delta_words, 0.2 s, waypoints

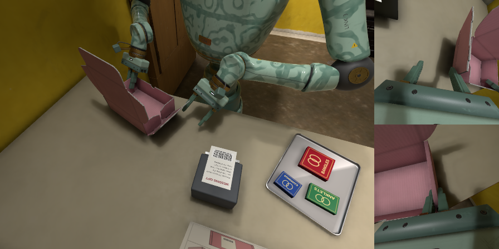R -260 503 583, -36 80 -48, -78 3 63, 8. L 6 486 396, -62 72 -31, -73 -40 55, 65. Base. Camera 546, -3 81 59, 100 3 0

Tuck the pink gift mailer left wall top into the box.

R right 1 down 4 tipaway 1 ccw 1 tipleft 2 close 4 L left 22 up 23 away 5 tipaway 8 cw 2 tipleft 4 open 1 B500500500
